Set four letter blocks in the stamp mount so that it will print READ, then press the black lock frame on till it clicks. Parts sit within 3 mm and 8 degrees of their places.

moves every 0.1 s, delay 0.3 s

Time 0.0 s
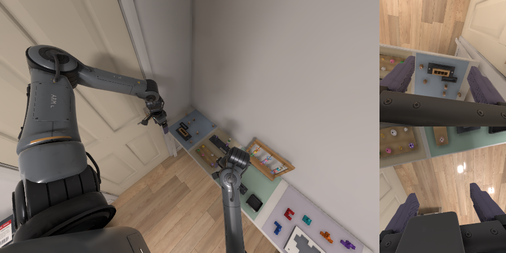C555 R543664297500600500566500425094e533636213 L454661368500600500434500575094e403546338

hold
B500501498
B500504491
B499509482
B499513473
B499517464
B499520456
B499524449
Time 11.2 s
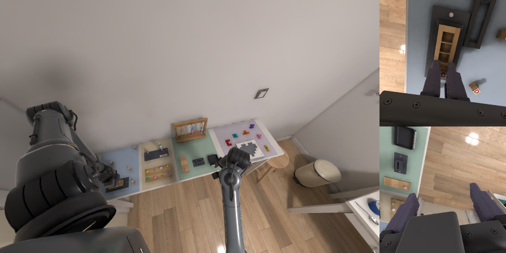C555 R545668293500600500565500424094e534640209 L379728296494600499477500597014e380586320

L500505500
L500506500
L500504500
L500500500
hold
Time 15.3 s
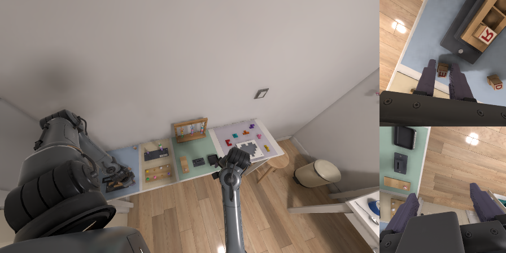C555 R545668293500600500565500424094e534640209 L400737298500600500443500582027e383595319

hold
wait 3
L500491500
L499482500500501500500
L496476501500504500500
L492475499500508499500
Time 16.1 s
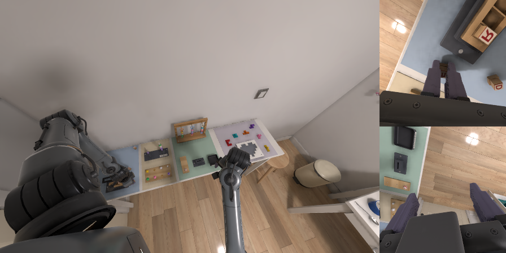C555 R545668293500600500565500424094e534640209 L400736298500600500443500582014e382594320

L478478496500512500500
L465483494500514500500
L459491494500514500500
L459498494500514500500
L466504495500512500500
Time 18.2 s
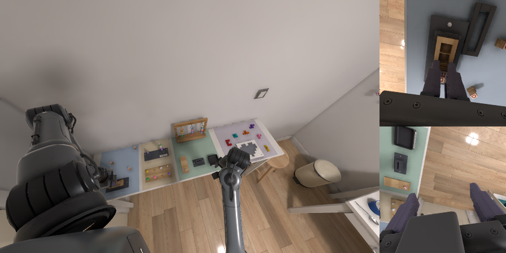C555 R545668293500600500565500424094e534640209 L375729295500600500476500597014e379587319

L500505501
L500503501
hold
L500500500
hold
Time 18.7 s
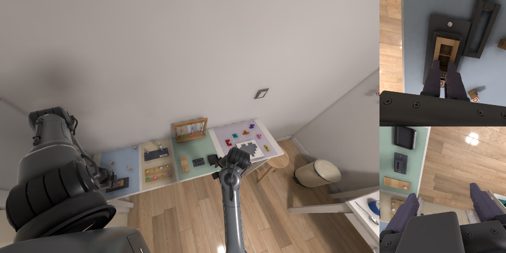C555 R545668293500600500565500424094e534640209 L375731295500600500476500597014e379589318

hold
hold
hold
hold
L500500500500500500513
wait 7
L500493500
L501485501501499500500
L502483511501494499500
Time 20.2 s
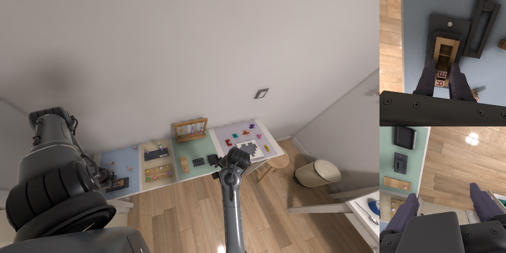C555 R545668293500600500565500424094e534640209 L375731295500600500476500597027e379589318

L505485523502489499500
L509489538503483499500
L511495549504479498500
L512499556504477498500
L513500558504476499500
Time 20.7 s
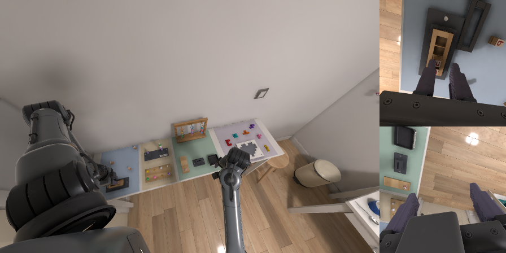C555 R545668293500600500565500424094e534640209 L377724302501600502465498594027e380581321

L513499560505475500500
L512499560505475500500
L512500559505475501500
L512500557504476501500
L511502549504479501500
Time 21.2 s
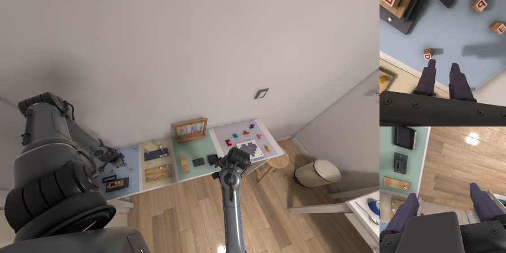C555 R545668293500600500565500424094e534640209 L384723333500599511427492568027e382578323

L508505539503482501500
L505509526502487501500
L503511516502491501500
L502508507
hold
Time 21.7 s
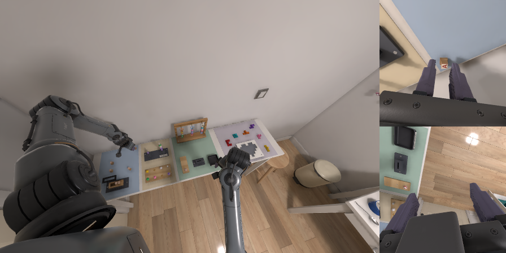C555 R545668293500600500565500424094e534640209 L389725360493598517406488533027e385586324

hold
hold
L497510502500499500500
L495519506
L497519505500499500500
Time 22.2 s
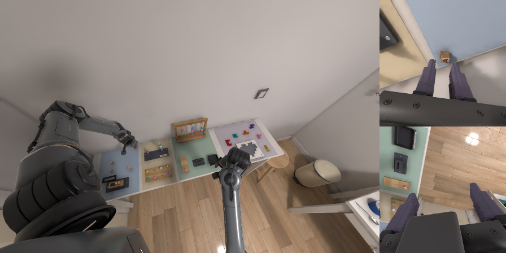C555 R545668293500600500565500424094e534640209 L390727363491598517405486528027e386589324

L499515503
L499510502
L500505501
L500502501
hold
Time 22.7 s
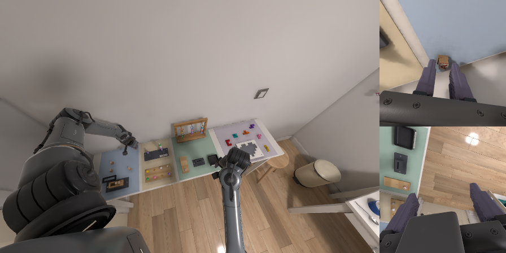C555 R545668293500600500565500424094e534640209 L388736365491598517404486526027e388599322

L500500500
L500500500500500500473
hold
hold
hold
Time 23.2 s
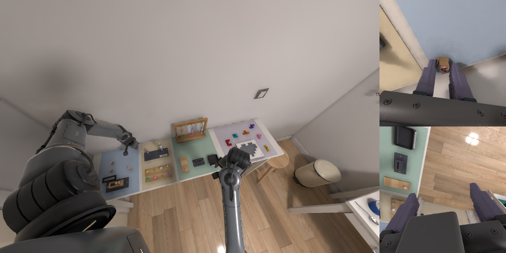C555 R545668293500600500565500424094e534640209 L388737365491598517404486526027e389599322

hold
hold
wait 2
L500491500
L500482500500502500500
L499480500500511500500
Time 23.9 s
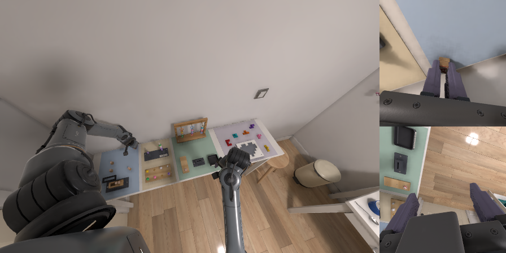C555 R545668293500600500565500424094e534640209 L388737365491598517404486526014e389599322

L500483497500522499500
L499483491499532499500
L498482486499539499500
L497485479499543499500
L496491473499545499500
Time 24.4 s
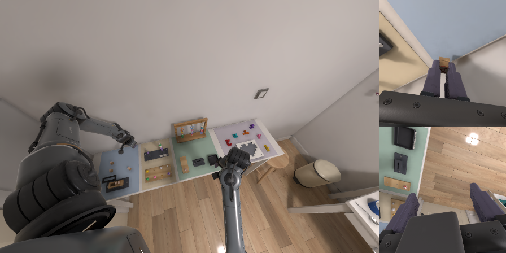C555 R545668293500600500565500424094e534640209 L388727363497598519417487554014e385588324

L495496470499546499500
L495499469498547499500
L495500469498547500500
L494500469499546500500
L493500469499546500500
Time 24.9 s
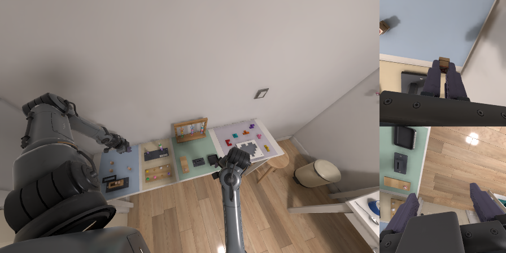C555 R545668293500600500565500424094e534640209 L386722349513599512487490599014e382579323

L492501469498547501500
L492501469498547501500
L492500468499547501500
L491500469499546502500
L491500470499546502500
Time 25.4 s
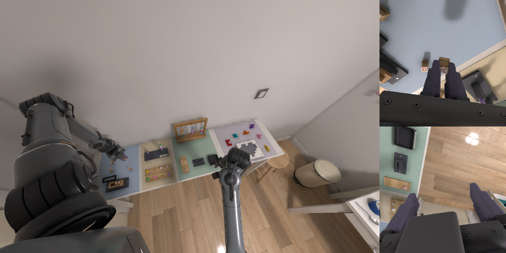C555 R545668293500600500565500424094e534640209 L382722331515599495569493572014e381579323

L491500470500547501500
L491500470500547501500
L491500470500547502500
L491500471500547502500
L491501472500546501500
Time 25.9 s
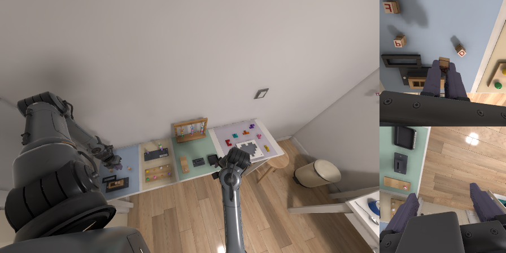C555 R545668293500600500565500424094e534640209 L377722314503599486600496492014e381577323

L491501472501546501500
L492501474501543501500
L493502477501539501500
L495505483501533501500
L497507488501525500500
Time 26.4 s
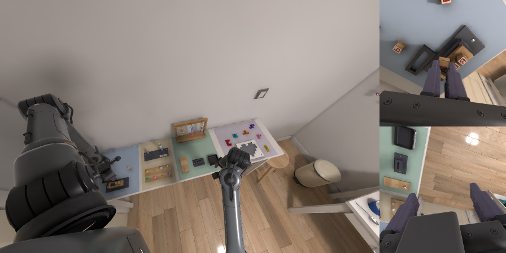C555 R545668293500600500565500424094e534640209 L372723299489599491558499419014e380579322

L498508494501514500500
L499509498
L500507500
L501505500
L500502501
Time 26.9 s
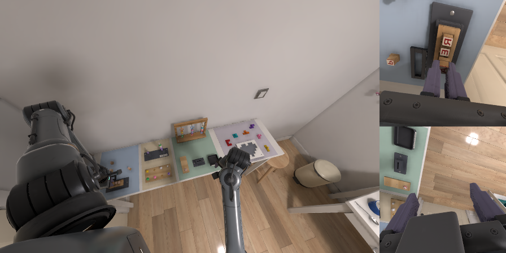C555 R545668293500600500565500424094e534640209 L370726293486599497523501403014e379585320

hold
hold
hold
hold
L500501500
L500503501
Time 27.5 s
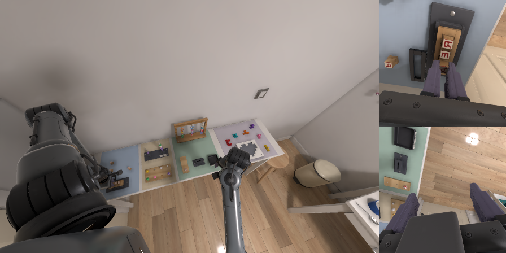C555 R545668293500600500565500424094e534640209 L370728293486599497524501403014e379586319

L500505501
L500505500
L500505499e503506501
L500506500
L501506501
hold
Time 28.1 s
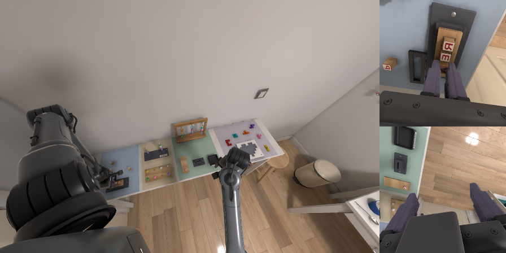C555 R545668293500600500565500424094e534640209 L370730293486599497524500403014e380588319

hold
hold
L499500500499500500513
hold
L500500500
hold
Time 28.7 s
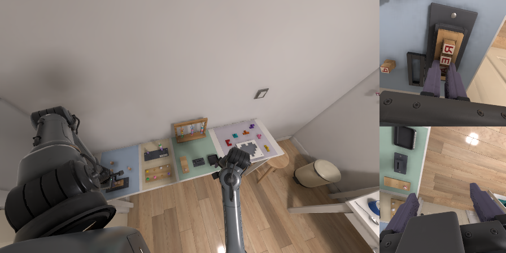C555 R545668293500600500565500424094e534640209 L370732293486599497524500403014e380590319

hold
hold
hold
hold
L500493500
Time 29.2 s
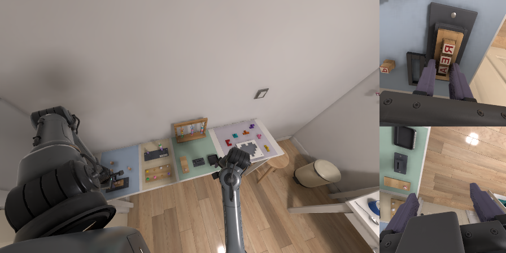C555 R545668293500600500565500424094e534640209 L370732293486599496524500403027e380590319

L501486501501499500500
L504483507501493499500
L509484514501485497500
L516489526501478496500
L522495534502473496500
L526499540503471496500
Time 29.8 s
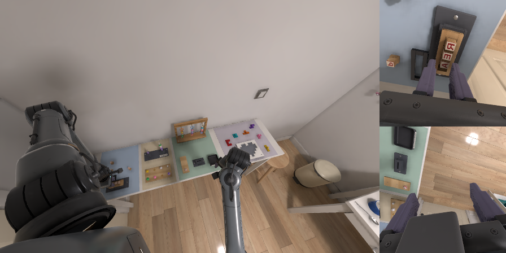C555 R545668293500600500565500424094e534640209 L372725297489599496535501406027e380582321

L526500540503470496500
L522503536503473496500
L517506529503478497500
L511509519502484499500
L507510511502489499500
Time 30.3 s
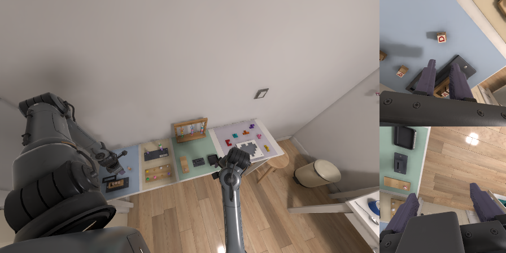C555 R545668293500600500565500424094e534640209 L385724317498600498577500437027e381579323

L504507504501494499500
hold
hold
hold
L499510500500498500500
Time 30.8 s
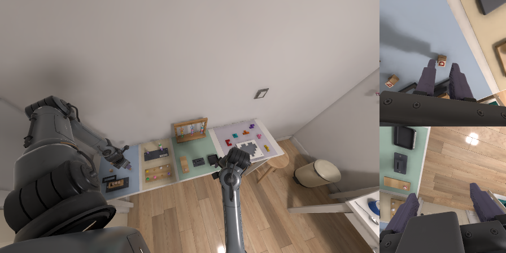C555 R545668293500600500565500424094e534640209 L389728322500600500588500452027e382582323

L498519501500496501500
L500520500500497500500
L500515500
L499510500
L500505500
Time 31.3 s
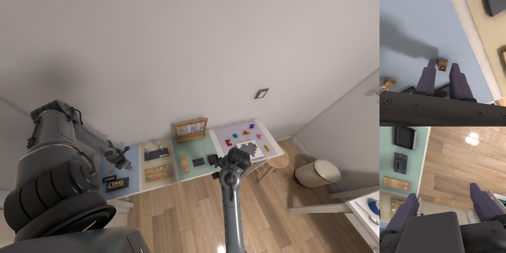C555 R545668293500600500565500424094e534640209 L389734323500600500590500455027e383589322

L500502501
hold
hold
L500500500500500500473
hold
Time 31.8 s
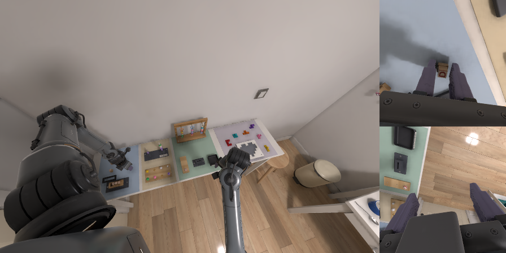C555 R545668293500600500565500424094e534640209 L388737323500600500590500456027e383592321

hold
hold
hold
hold
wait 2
L500491500
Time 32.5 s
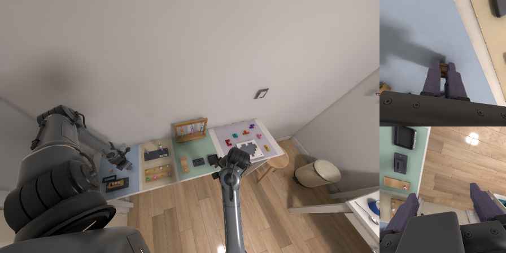C555 R545668293500600500565500424094e534640209 L388737323500600500590500456014e383592321

L500483500500498500500
L499481500500490500500
L499483497500480500500
L496482493500470500500
L492482489500463500500
L487485483500459500500
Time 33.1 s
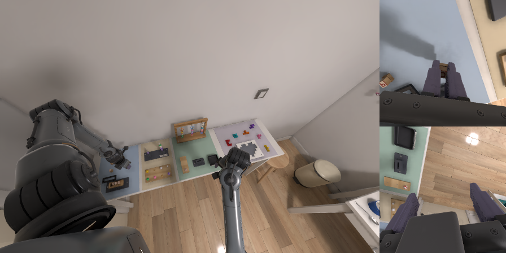C555 R545668293500600500565500424094e534640209 L388729322500600500595500470014e382584322

L485490479500457500500
L484495477500457500500
L483499476500457500500
L483500476500457500500
L482500476500456500500
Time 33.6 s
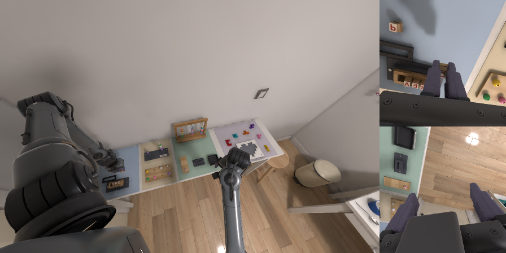C555 R545668293500600500565500424094e534640209 L381722313500600500589500545014e381577322

L482500477500456500500
L483501477500457500500
L484502478500460500500
L486503480500463500500
L489504485500470500500
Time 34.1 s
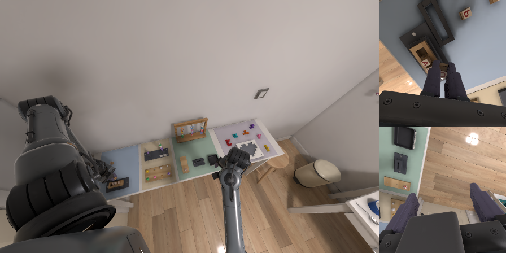C555 R545668293500600500565500424094e534640209 L371723300500600500526500596014e379580321

L492506489500477500500
L496508495500487500500
L499509498
L500507501
L500505500
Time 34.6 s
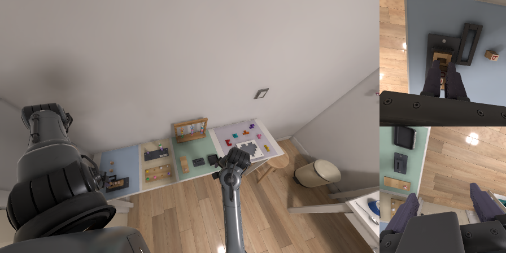C555 R545668293500600500565500424094e534640209 L366725292500600500477500597014e378585318

hold
hold
hold
hold
L500501501
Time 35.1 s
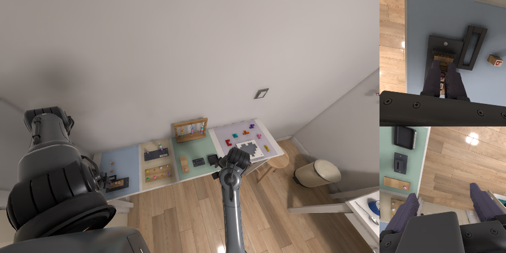C555 R545668293500600500565500424094e534640209 L366728292500600500477500597014e378587317

L500503501
L500505500
L500505500
L500505500
L500506500
L500506500
hold
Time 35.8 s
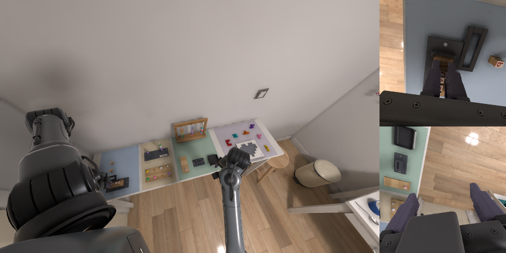C555 R545668293500600500565500424094e534640209 L366730293500600500477500597014e378589317

L500501501
L500500500
hold
hold
hold
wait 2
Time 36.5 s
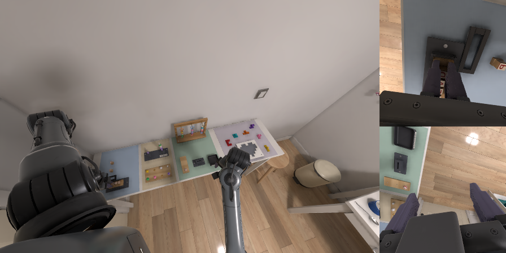C555 R545668293500600500565500424094e534640209 L366731292500600500477500597014e377591316

L500500500500500500513
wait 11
L500493501
L499485501500499500525
L493482504
L485485506
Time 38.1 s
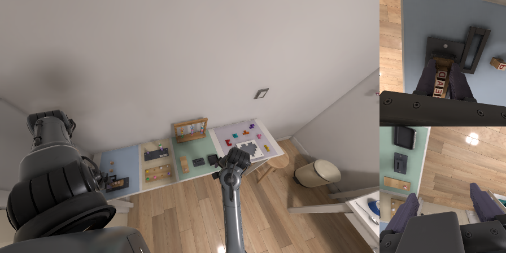C555 R545668293500600500565500424094e534640209 L366731292500600500477500597027e378590316

L474490511
L466497516
L467506515
L475513512501499500500
L486515507
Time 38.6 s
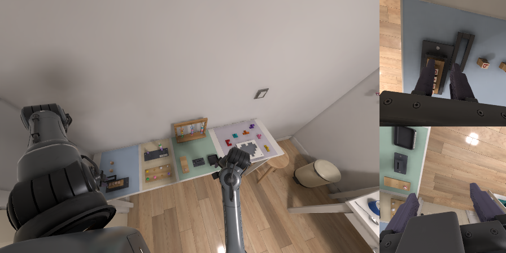C555 R545668293500600500565500424094e534640209 L357724297500600500476500597044e377585318

L494514503500500500500
L498509501
hold
hold
hold
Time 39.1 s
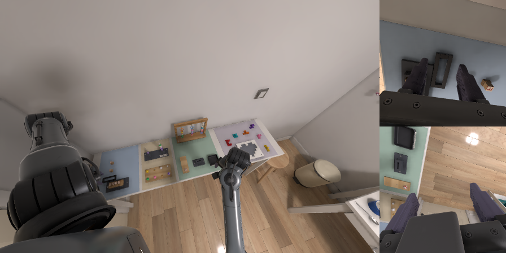C555 R545668293500600500565500424094e534640209 L348730301500600500475500597052e376592314

L500510501
L500519501
L501520499
L500515500
L500510501
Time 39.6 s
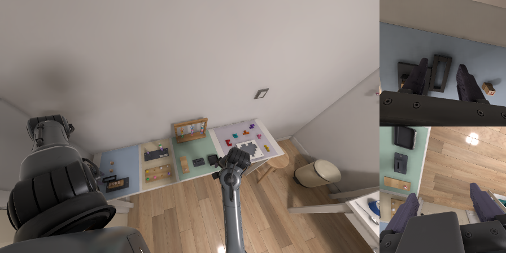C555 R545668293500600500565500424094e534640209 L348735302500600500475500597052e376596312

L500506500
hold
hold
L500500500500500500460
L500500500500500500460
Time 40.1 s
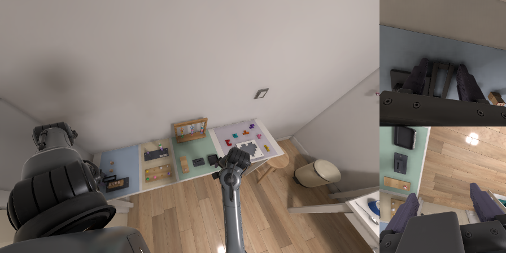C555 R545668293500600500565500424094e534640209 L348740302500600500475500597052e376600310

L500500500500500500460
hold
hold
L500500500500500500461
hold
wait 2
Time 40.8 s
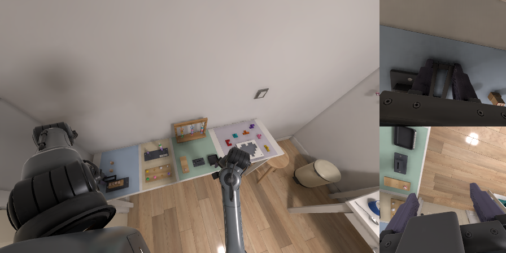C555 R545668293500600500565500424094e534640209 L348740302500600500475500597035e376600310

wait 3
L500491500
L500482500
L501477500
L504475498
L512472494
L520472490
L528483486500501500500
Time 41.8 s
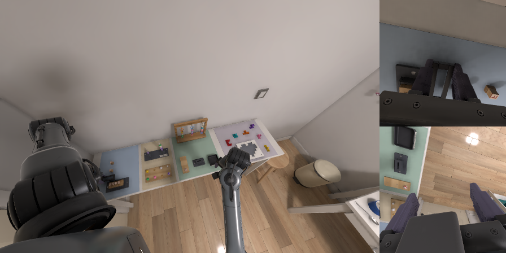C555 R545668293500600500565500424094e534640209 L348732301500600500475500597035e376592314

L532494484
L530502485
L522505490
L511507494
L503509498
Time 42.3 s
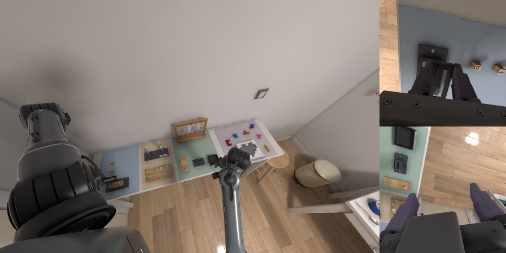C555 R545668293500600500565500424094e534640209 L362723295499600500476499597035e378583318

L500507500
L500504501
hold
L500501500
hold
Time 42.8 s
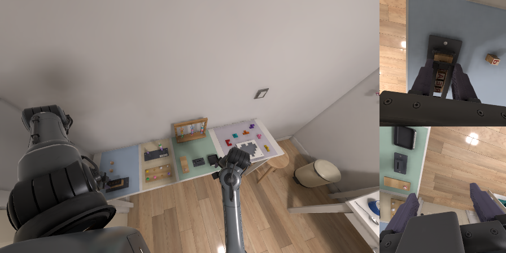C555 R545668293500600500565500424094e534640209 L366726292500600500476500597035e377586317

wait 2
L500501500
L499503500500501500500
L500505500
L500505500
L500505500
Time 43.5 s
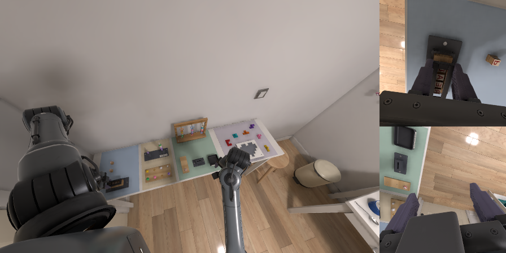C555 R545668293500600500565500424094e534640209 L366727293500600500477500597035e377587317

L500505500
L500506500
L500506500
L500505500
L500503501
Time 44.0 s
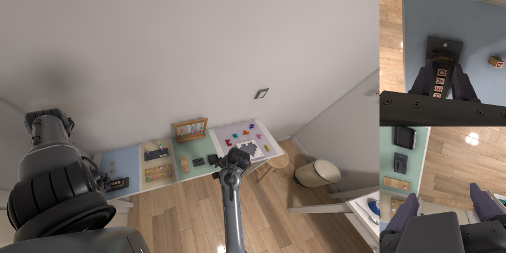C555 R545668293500600500565500424094e534640209 L366730293500600500477500597035e377590316

L500500500
hold
hold
hold
hold
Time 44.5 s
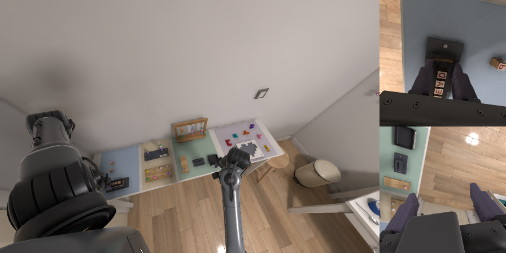C555 R545668293500600500565500424094e534640209 L366731292500600500477500597035e377591316

hold
L500500501500500500510
L500500501500500500509
hold
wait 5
L506500501
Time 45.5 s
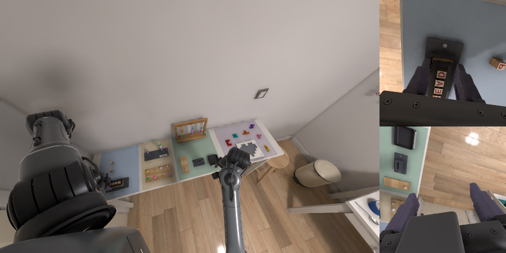C555 R545668293500600500565500424094e534640209 L366731293500600500477500597044e377591316

L513500502
L517500504
L516500504
L512500503
L507500501
hold
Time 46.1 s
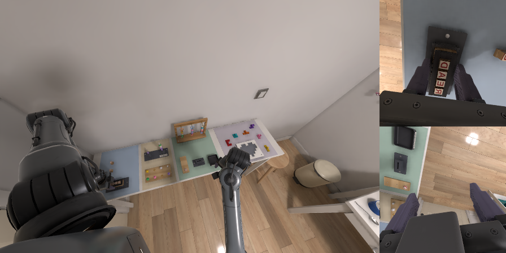C555 R545668293500600500565500424094e534640209 L372731294500600500477500597044e378590317

hold
L500501500500500500460
L500501500500500500460
L500500500500500500460
L500499500500500500460
hold
